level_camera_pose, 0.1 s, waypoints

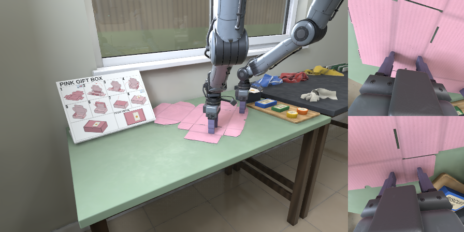R 375 431 1128, 0 100 0, 38 0 92, 60. L 164 431 898, 0 100 0, 38 0 93, 60. Base. Camera 446, -2 37 93, 100 6 0
R594608532500600500538500592060 L541608474500600500538500593060 B500500500

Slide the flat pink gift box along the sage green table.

R594608532500600500539500592060 L541608474500600500538500592060
